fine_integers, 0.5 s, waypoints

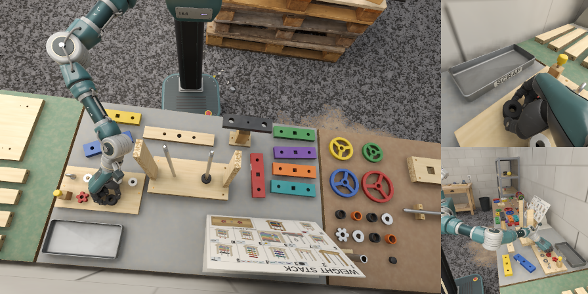R 746 -290 35, 46 19 -87, 38 -93 0, 17, tips 14 24 124, 16 70 125, 6 43 69, -10 40 62, -21 40 56. Base. Camera 879 3 933, -34 12 -93, 6 99 10
74649,-28951,3459,-28885,-5627,-7751,1710,1428,2448,12381,1565,6973,12512,610,4343,6920,-979,4012,6161,-2086,3990,5559,0,0,0

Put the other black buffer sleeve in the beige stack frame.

74666,-28920,5581,-28885,-5628,-7751,258,1722,4345,11882,1792,5145,11991,612,4346,6387,-969,4097,5661,-2111,4074,5198,-8,2,2
